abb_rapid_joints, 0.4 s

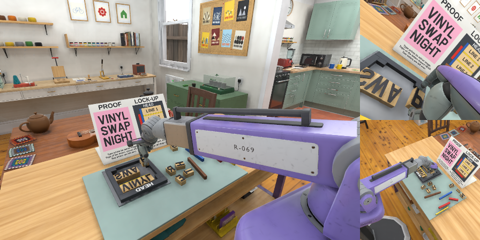R joints -23 78 81 -18 -44 29, 667 231 69, 0 -1 -100, 100 5 0, 19, tips 15 17 122, 15 70 123, 7 32 73, -8 29 67, -17 31 59. Torso joints 708. Base. Camera -33 394 550, 83 -41 -38, -43 -90 1
MoveAbsJ [-22.7,77.9,80.8,-18.0,-44.1,28.9], vmax, fine, tool0;
g_MoveTo 19.0;
Set_thumb [14.9,17.2,121.5];
Set_index [15.3,70.2,122.5];
Set_middle [7.0,32.3,73.3];
Set_ring [-8.4,28.5,66.8];
Set_little [-17.0,31.1,58.7];
Set_torso [707.7];
Set_base [0.0,0.0,0.0];

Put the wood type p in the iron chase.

MoveAbsJ [-22.8,77.5,74.0,-12.1,-42.1,19.9], vmax, fine, tool0;
g_MoveTo 4.2;
Set_thumb [14.9,24.2,120.5];
Set_index [15.8,64.1,121.7];
Set_middle [7.0,32.3,72.8];
Set_ring [-8.4,29.5,64.8];
Set_little [-16.1,30.9,59.7];
Set_base [0.2,0.0,0.0];
